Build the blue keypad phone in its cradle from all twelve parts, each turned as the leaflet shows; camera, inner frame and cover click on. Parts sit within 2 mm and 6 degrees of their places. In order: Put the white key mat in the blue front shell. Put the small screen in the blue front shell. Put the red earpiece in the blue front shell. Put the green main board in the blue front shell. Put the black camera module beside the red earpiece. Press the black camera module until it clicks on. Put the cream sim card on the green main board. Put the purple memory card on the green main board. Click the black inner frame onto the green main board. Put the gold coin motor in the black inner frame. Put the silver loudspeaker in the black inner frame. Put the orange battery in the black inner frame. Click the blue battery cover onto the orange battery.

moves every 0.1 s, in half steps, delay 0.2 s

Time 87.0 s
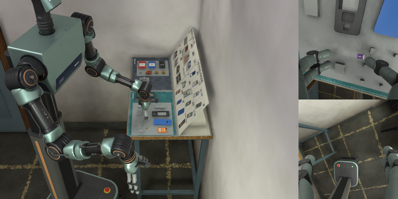C541 R491788462527596512469521407126t500425646i512574647m488574647e406761481 L495853626499599517510517402057t500538637i512464637m488464637e424770639

L497496493493500498500t500493496i500509497m500509497
L496496491490502497500i500511499m500511499
L496498489488502498500t500498500i500505500m500505500
L496500489489500500500t500497500i500505500m500505500
L497502488489500500500t500493500i500503500m500503500
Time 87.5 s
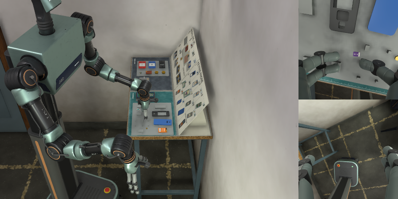C541 R491787462527596512469521407126t500425646i512574647m488574647e406761481 L495853623500600509509509401029t500527629i512480631m488480630e422769641

L496504491491500499500i500503500m500503500
L496506491491500499500
L497506493493500499500t500496500
L496506495495500498500t500501500
L497506497t500501500i500501500m500501500
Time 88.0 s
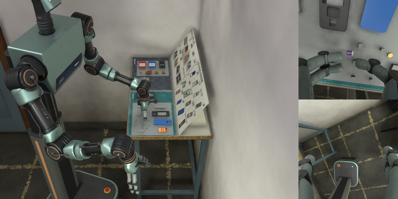C541 R491787462527596512469521407126t500425646i512574647m488574647e406761481 L494854621500600502509502400019t500520629i512483630m488483630e422769642

L497506499498500501500t500500499
hold
Lt500498500
hold
Lt500498501
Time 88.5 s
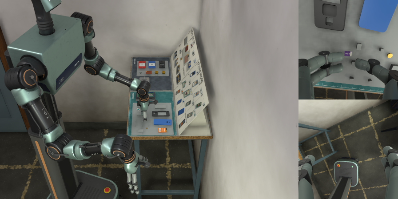C541 R491787462527596512469521407126t500425646i512574647m488574647e406761481 L494856620500600500509500400017t500519629i512484630m488484630e422769642

L498500501
L498502501
L497504499
L497506499
L500508500
L500508500
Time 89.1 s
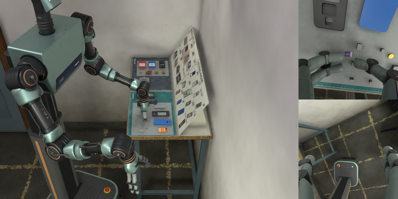C541 R491787462527596512469521407126t500425646i512574647m488574647e406761481 L494857620500600500509500400016t500517630i512484630m488484630e423769641

L498510501
L496512501
L498510501
hold
hold
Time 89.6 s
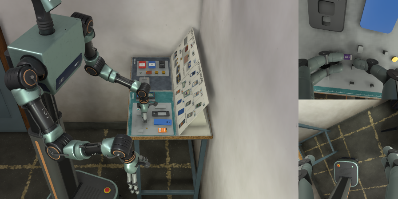C541 R491787462527596512469521407126t500425646i512574647m488574647e406761481 L494860620500600500509500400016t500517630i512484630m488484630e424770640

hold
hold
L498500501
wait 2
Lt500496500i500504500m500504500
Lt500495500i500505500m500505500
hold
Lt500496500i500505500m500505500
L498498501t500501500i500501500m500505500
hold
